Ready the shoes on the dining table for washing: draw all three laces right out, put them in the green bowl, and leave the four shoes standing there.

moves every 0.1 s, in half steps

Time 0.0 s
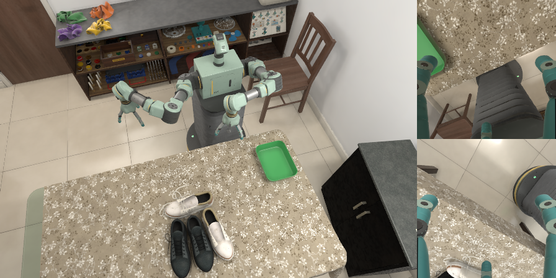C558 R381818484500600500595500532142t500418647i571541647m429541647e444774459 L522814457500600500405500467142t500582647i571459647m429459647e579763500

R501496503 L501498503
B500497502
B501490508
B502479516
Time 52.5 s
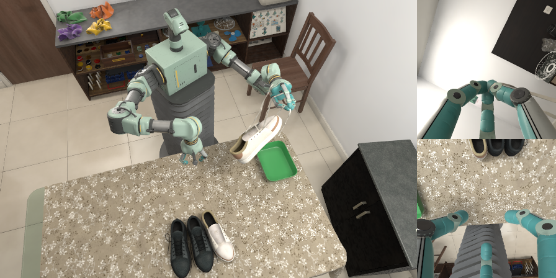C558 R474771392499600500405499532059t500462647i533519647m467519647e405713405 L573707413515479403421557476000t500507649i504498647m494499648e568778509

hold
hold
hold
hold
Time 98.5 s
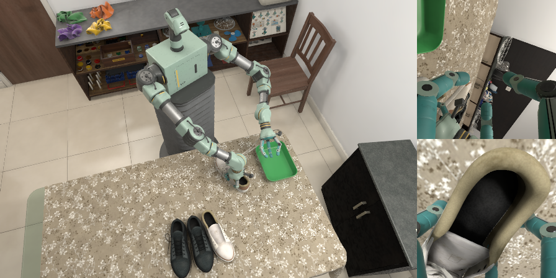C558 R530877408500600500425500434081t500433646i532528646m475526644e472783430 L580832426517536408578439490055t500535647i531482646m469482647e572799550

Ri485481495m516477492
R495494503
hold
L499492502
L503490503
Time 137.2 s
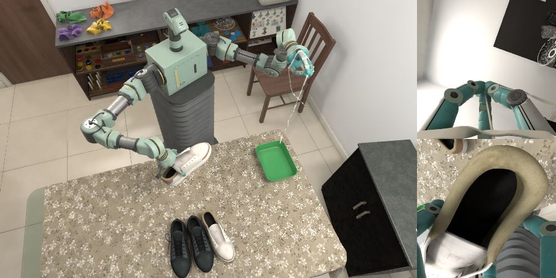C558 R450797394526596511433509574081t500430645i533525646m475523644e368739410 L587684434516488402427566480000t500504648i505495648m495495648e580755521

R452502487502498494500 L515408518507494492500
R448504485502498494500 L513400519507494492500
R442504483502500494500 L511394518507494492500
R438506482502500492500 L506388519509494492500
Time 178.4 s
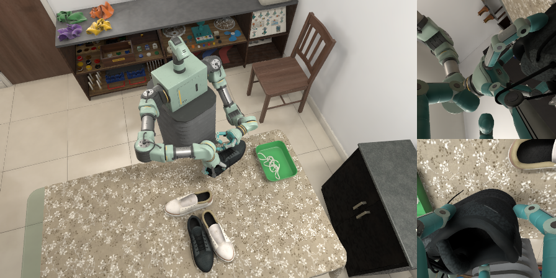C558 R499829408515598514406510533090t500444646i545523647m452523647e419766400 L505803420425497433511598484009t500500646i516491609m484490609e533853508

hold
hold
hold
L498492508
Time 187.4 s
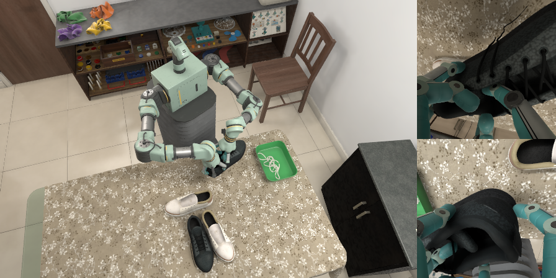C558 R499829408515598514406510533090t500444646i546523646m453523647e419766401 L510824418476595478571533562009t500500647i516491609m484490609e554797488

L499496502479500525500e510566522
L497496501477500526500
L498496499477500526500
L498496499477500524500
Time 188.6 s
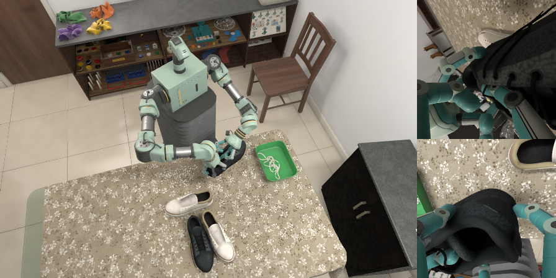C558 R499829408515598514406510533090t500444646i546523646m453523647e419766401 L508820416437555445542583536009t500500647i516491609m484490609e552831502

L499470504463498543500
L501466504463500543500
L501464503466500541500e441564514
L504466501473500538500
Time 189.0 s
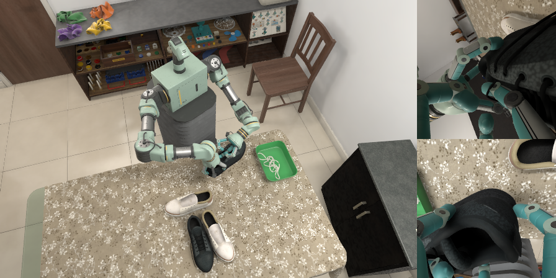C558 R499829408515598514406510533090t500444646i546523646m453523647e419766401 L508815416428530437523596519009t500500647i516491609m484490609e545843506

L507470498484498531500
L512470495491498527500
L513470494497498522500
L513470494497498522500
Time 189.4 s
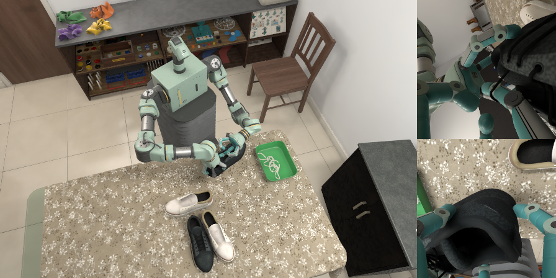C558 R499829408515598514406510533090t500444646i546523646m453523647e419766401 L509810415425514435508599512009t500500647i516491609m484490609e541846506

L513472494499500523500
L512472495499500523500
L513472494499498523500
L513470494500498521500t500499500
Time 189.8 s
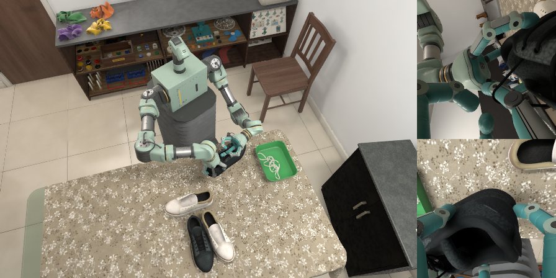C558 R499829408515598514406510533090t500444646i546523647m453523647e419766401 L511806413424506435497599512009t500501647i516491609m484490609e540846505

L512472495500498521500
L509478497t500499499
L504486499499500510500
Lt500499499
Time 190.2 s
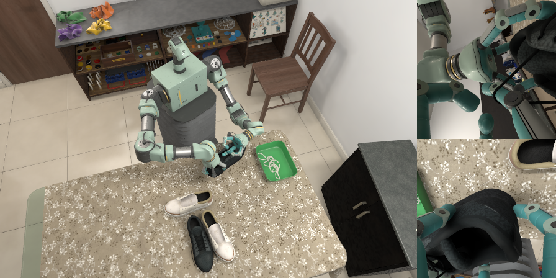C558 R499829408516598514406510533090t500444646i546523647m453523647e419766401 L513803412425498434487598512009t500500647i516491609m484490609e539846504

hold
hold
hold
hold
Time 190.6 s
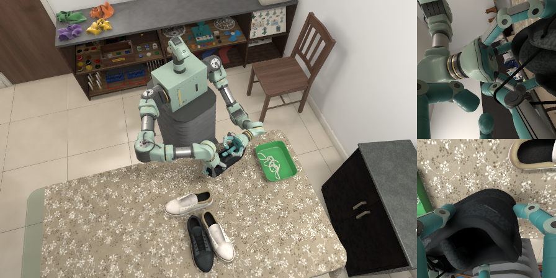C558 R499829408516598514406510533090t500444646i546523647m453523647e419766400 L513802412425497434486598511009t500500647i516491609m484490609e538846504

hold
hold
Lt500499500
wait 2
L504490501
L507484498502500501500t500499499
L511478497
L512476495504500499500
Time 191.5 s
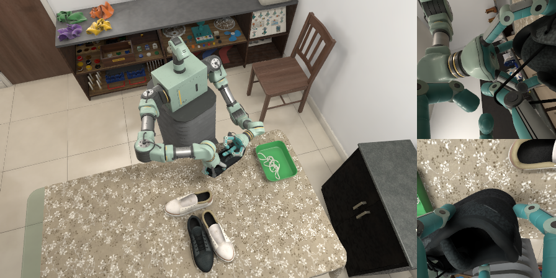C558 R499829408516598514406510533090t500444646i546523647m453523647e419766400 L513801412425497434486598512009t500500646i516491609m484490609e539845504

L513474494504500499500
L513474494t500499500
L513474494504500501500
L512476495504500501500
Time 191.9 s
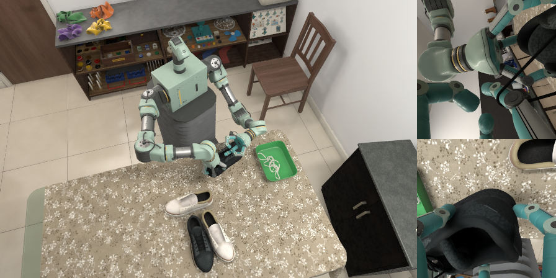C558 R499829408516598514406510533090t500443646i546523647m453523647e419766400 L515798410425499434486598514009t500500647i516491609m484490609e542842502

L512476495504502501500
L514474496504502501500
L514474494
L514474494504500499500
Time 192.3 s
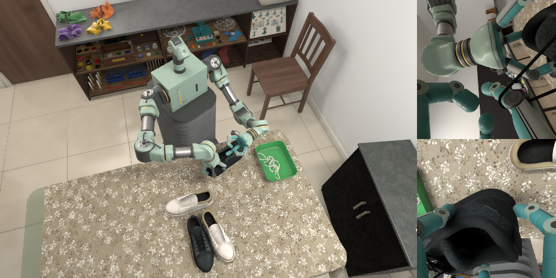C558 R499829408516598514406511533090t500443646i546523647m453522647e419766400 L517795409424499435485598516009t500500647i516491609m484490609e544838500

L513474494504500499500t500498499e507472483
Rt499527497i481487496 L512474495504500499500
L513474494504500501500
L513476494504500501500
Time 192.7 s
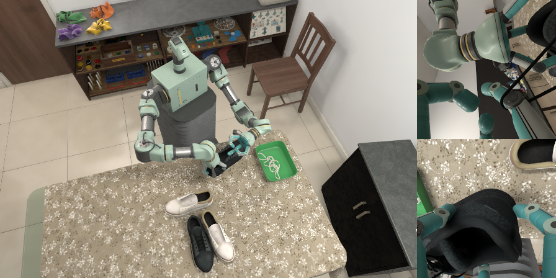C558 R499829408516598514406511533090t500443646i545523646m452522647e419766400 L519792407424501435485597518009t500500647i516491609m484490609e546834499

L513476494
Rt499528497m532475490 L512474495504500499500
L514474496
L514474496504502499500
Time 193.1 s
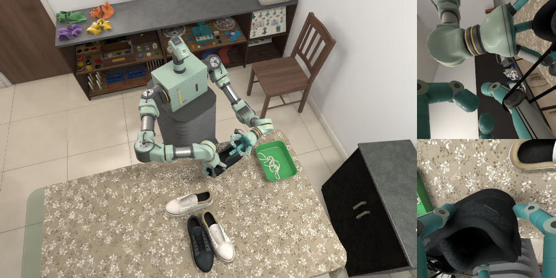C558 R499829408516598514406511533090t500443647i545523646m452522647e419766400 L521789406424502435485597520009t500500647i516491609m484490609e547831497

L514474494
L513476494504502501500
L513474494504500501500
Rt499529496m531475490 L512478495504500499500t500500501
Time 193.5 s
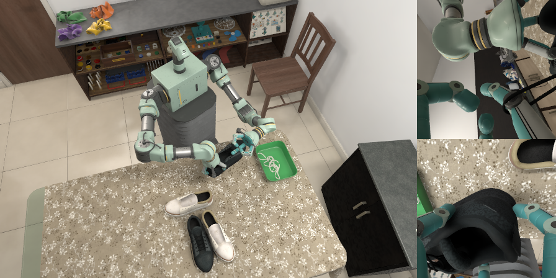C558 R499829408516598514406510533090t500443647i546522646m453522647e419766400 L523785405423502436484596522010t500499646i516491609m484490609e549826496

L512478495504500499500t500501500
L514478496505502497500t500501500
L525486506510504489500t500501500
L540496519516508476500
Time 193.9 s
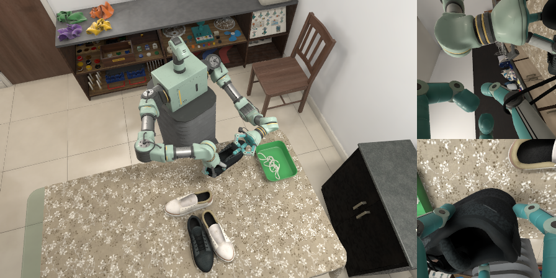C558 R499829408515598514406510533090t500443647i546522646m453522647e419766400 L525783404423505436486596525009t500500646i516491609m484490609e551822494

L553504530522510463500
L559510538526512458500
L563510539527512454500
L562512541527512454500
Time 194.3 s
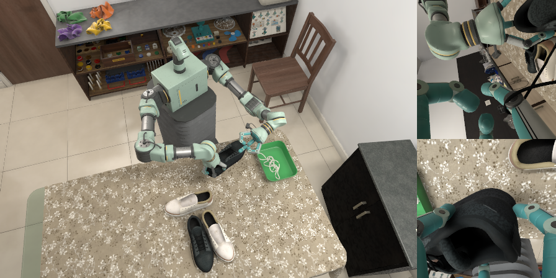C558 R499829408515598514406510533090t500443647i546522646m453522647e419766401 L533785408423527443506593537009t500500647i516491609m484490609e560809497

L563512539528512452500
L565512540528512452500
L575516547528512452500
L587518556528510452500
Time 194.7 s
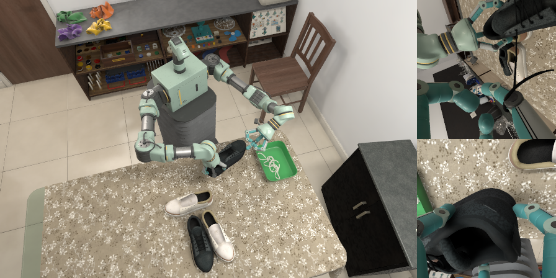C558 R499829408515598514406510533090t500443647i546522646m453522647e419766401 L543788414429553453530582548009t500500647i516491609m484490609e565794498

L601524564530508453500
L610526569530508453500
L613528572530508453500
L615530575528508452500
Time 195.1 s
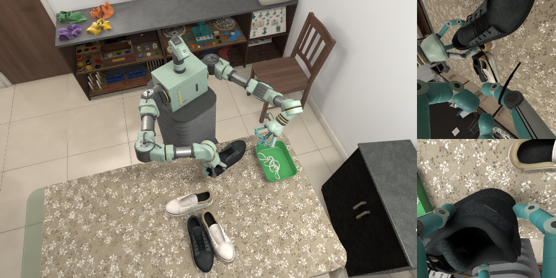C558 R499829408515598514406510533090t500443647i546522646m453522647e419766401 L557792422441572464548567557009t500500647i516491609m484490609e568782501

L615530575528508452500
L609530573527506454500
L571528561524506459500
L519526544517504466500e515500524
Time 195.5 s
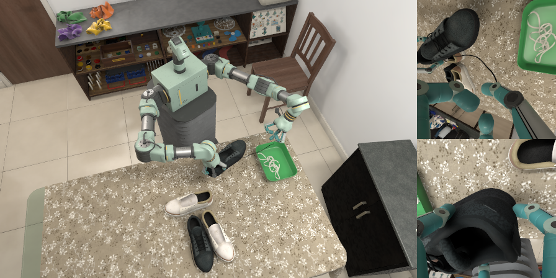C558 R499829408515598514406510533090t500443647i546522646m453522647e419766401 L576798434461590479565543563009t500500647i516491609m484490609e569774503

L453524523508502475500e526520531
L399522505501502485500
L364520492496502492500
L347518486494500498500
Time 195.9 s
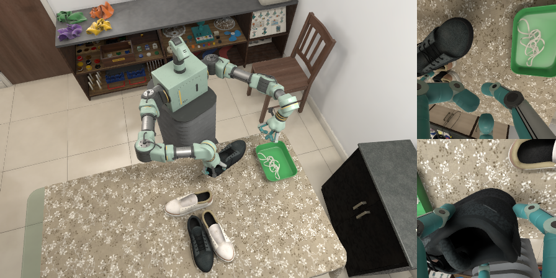C558 R499829408515598514406510533090t500443647i546522646m453522647e419766401 L567802436471594482570533564009t500500647i516491609m484490609e573778509

L342516482492500499500
L340516482492500499500
L342514482492500499500e474534462
L347514484492500499500
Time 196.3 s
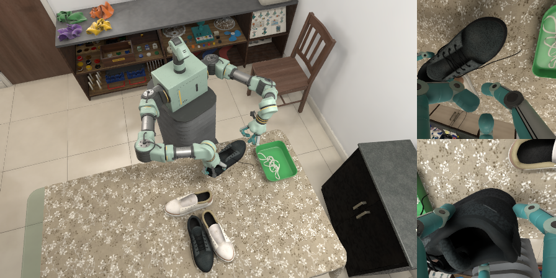C558 R499829408515598514406510533090t500443647i546522646m453522647e419766401 L547805433472594479570535563009t500500647i516491609m484490609e572782506

L366512486
L394508489494500500500
L430504494
hold
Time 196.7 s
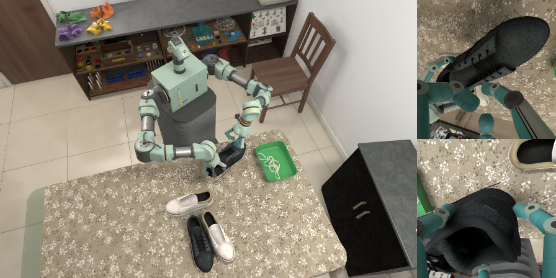C558 R499829408515598514406510533090t500443647i546522646m453522647e419766401 L526807429473593476570536562009t500500647i516491609m484490609e568785501

hold
hold
L499498504
hold
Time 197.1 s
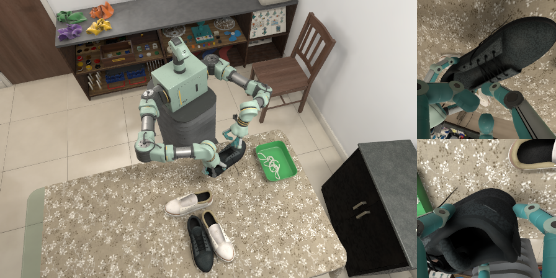C558 R499829408515598514406510533090t500443647i546522646m453522647e419766401 L524807429473593475570537561009t500500647i516491609m484490609e567785500

hold
hold
hold
hold
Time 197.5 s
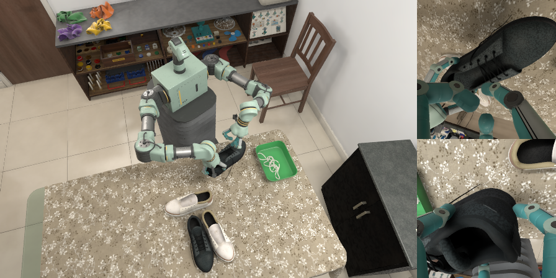C558 R499829408515598514406510533090t500443647i546522646m453522647e419766401 L524807429473593475570537561009t500500647i516491609m484490609e567785500

hold
hold
hold
hold
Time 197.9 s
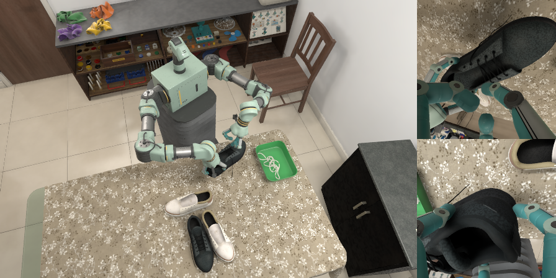C558 R499829408515598514406510533090t500443647i546522646m453522647e419766401 L524807429473593475570537561009t500500647i516491609m484490609e567785500

hold
hold
hold
hold
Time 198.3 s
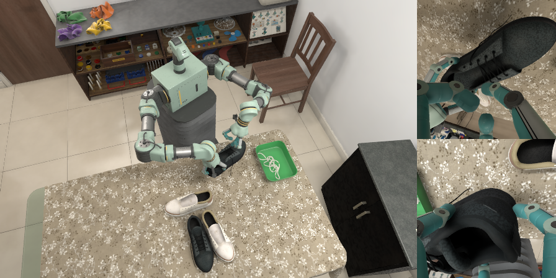C558 R499829408515598514406510533090t500443647i546522646m453522647e419766401 L524807429473593475570537561009t500500647i516491609m484490609e567785500

hold
hold
hold
hold
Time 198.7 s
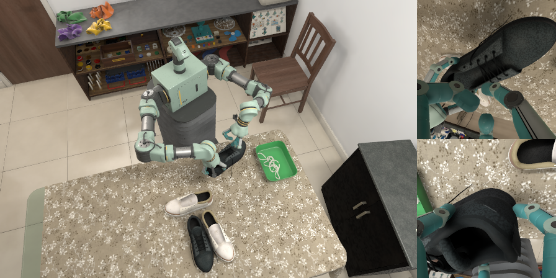C558 R499829408515598514406510533090t500443647i546522646m453522647e419766401 L524807429473593475570537561009t500500647i516491609m484490609e567785500

hold
hold
hold
L494510500509500490500
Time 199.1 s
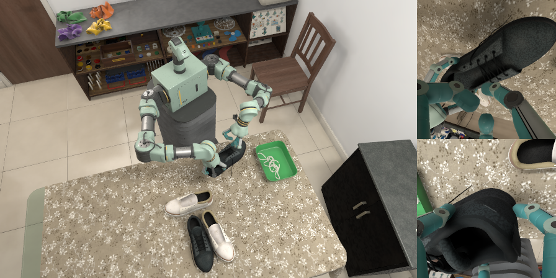C558 R499829408515598514406510533090t500443647i546522646m453522647e419766401 L524807429473593475570537561009t500500647i516491609m484490609e567785500

L486524498519502479500
L478534495529502469500
L475540494533502464500
L475540494533500462500
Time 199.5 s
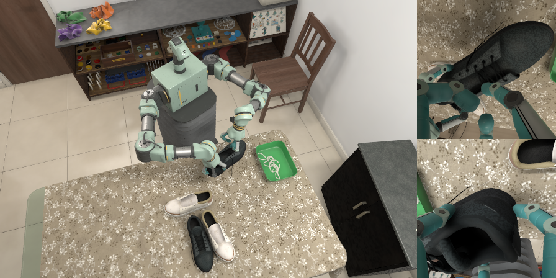C558 R499829408515598514406510533090t500443647i546522646m453522647e419766401 L522812429484598487574521564009t500500647i516491609m484490609e562780495

L477540495531500464500
L484534499523500474500e447486456
L489528501
L492524504
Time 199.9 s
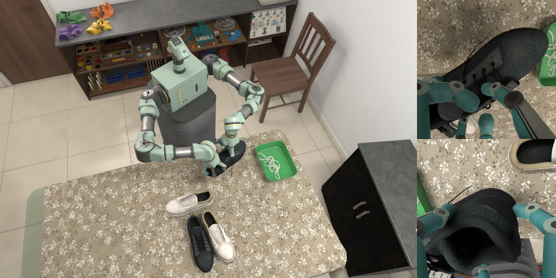C558 R499829408515598514406510533090t500443647i546522646m453522647e419766401 L520818428499600501576500565009t500500647i516491609m484490609e554775488

L494522504
L491514501497500501500
L489506496494500506500
L487500494491500510500
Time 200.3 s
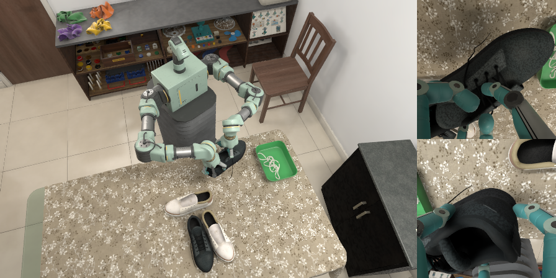C558 R499829408515598514406510533090t500443647i546522646m453522647e419766400 L519821428500600501576499565009t500500647i516491609m484490609e553778487

L486496491490500511500
L488496492488500511500
L488496492490500511500
hold
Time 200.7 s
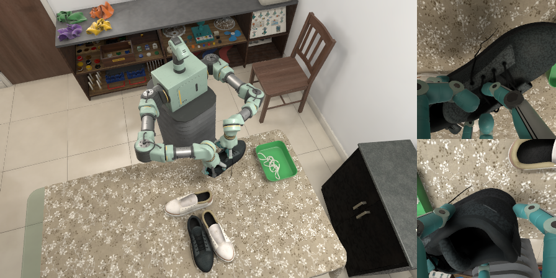C558 R499829408515598514406510533090t500443647i546522646m453522647e419766400 L517821426494600495575508565009t500500647i516491609m484490609e554781487

hold
hold
L499496504
L499496504
